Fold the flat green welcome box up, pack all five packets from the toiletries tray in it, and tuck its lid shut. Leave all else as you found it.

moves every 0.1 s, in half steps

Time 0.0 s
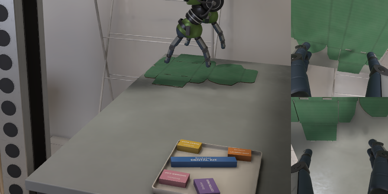C520 R544614651500600500598500479126t500425646i512574647m488574647e479530642 L568614718500600500402500521126t500575645i512426647m488426647e506525731

R496498499 L496496501
B501497500
B504488499
B508475499
B511463499
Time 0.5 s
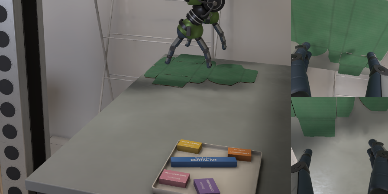C520 R544614647500600499598500479126t500425646i512574647m488574647e480530636 L568614714500600499402500521126t500575645i512426647m488426647e507525726

B514454498
B517446497
R497498497 B518441497
B519438497
B519439497
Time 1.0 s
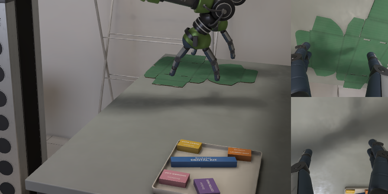C520 R547614610500600500597500478126t500425646i512574647m488574647e482530606 L571614677500600500403500522126t500575645i512426647m488426647e510525694

B518442497
B515448498
B513456498
B511466498
B508477499
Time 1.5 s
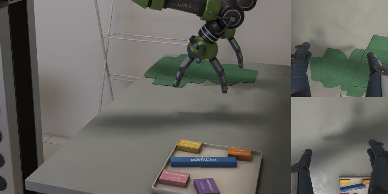C520 R548614584500600501597500477126t500425646i512574647m488574647e483530578 L573614650500600501403500523126t500575645i512426647m488426647e511525667

B503489500
hold
L496498507
hold
hold
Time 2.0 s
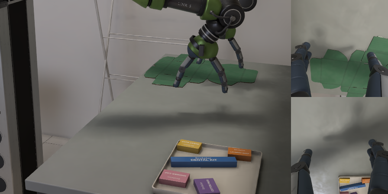C520 R548614584500600500597500477126t500425646i512574647m488574647e483530575 L573614650500600500403500523126t500575645i512426647m488426647e512525664

hold
hold
hold
hold
hold
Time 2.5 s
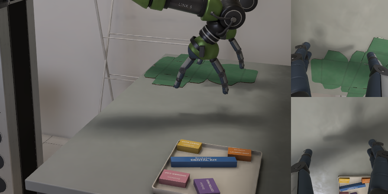C520 R548614583500600500597500477126t500425646i512574647m488574647e483530575 L573614649500600500403500523126t500575645i512426647m488426647e512525664

hold
R496498501
hold
hold
hold
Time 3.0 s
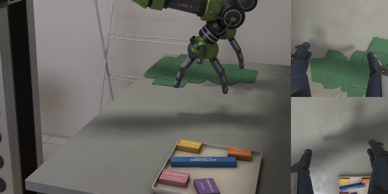C520 R548614583500600500597500477126t500425646i512574647m488574647e483530575 L573614649500600500403500523126t500575645i512426647m488426647e512525664

hold
hold
hold
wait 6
R503500489500514494500t500502500i500498500m500498500 L503496520499486498500t500497500i500503500m500503500
R509504478499530489500t500511500i500489500m500489500 L511496541498472493500t500489500i500511500m500511500
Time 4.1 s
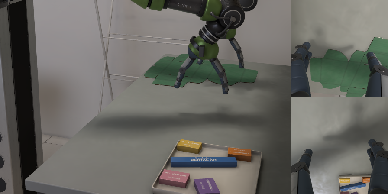C520 R549614582502600500596498473126t500427646i512572647m488572647e483530575 L574614651501600500402501519126t500573646i512428647m488428647e512525664

R511504470498540485500t500512500i500488500m500488500 L515496555496464493500t500488500i500512500m500512500
R511504470498542485500t500511499i500489499m500489499 L514496558496462493500t500489500i500511500m500511500
R509502471498542485500t500510499i500490499m500490499 L514494558496460493500t500489500i500511500m500511500
R507500471500544487500t500511500i500489500m500489500 L511494560496460493500t500489500i500511500m500511500
R507498471500544487500t500512500i500488500m500488500 L511492560496460493500t500489500i500511500m500511500
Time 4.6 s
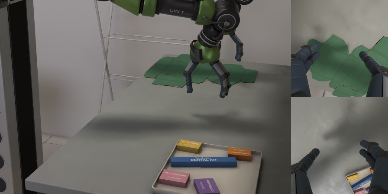C520 R552615576511599496581488443091t500445645i512553647m488553647e476535571 L578613664507600498401506488091t500554646i512447647m488447647e509529673

R505496470502544488500t500513499i500487498m500487498 L509494561496460493500t500489499i500511499m500511499
R502494471503544489500t500512495i500488494m500488494 L507492561496460493500t500489496i500511495m500511495
R498492472505544489500t500512489i500487488m500487488 L504490562495460494500t500493497i500503499m500503499
R496490472505544491500t500513485i500488486m500488486 L501488561495462494500t500487499i500510499m500510499
R495488474505544491500t500511489i500489490m500489490 L501488561495462494500t500497498i500502499m500502499
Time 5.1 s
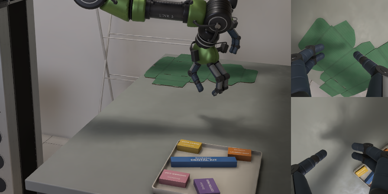C520 R553614569517598494556485419049t500466633i512532633m488532633e468540567 L580612678512599497409510459062t500539643i512460645m488460645e505533682

R495488475507544492500t500511494i500490495m500490495 L496488561495460496500t500490498i500510498m500510498
R493486475509544492500t500510498i500490499m500490499 L496488561495460496500t500503496i500500496m500500496
R490484476511544493500t500506500i500495500m500495500 L494486563493460496500t500496499i500503499m500503499
R488482478512542495500t500505500i500495500m500495500 L490486562493460496500t500505498i500497498m500497498
R487480481514542496500t500505498i500497499m500497499 L488484561492460498500t500496498i500502499m500502499
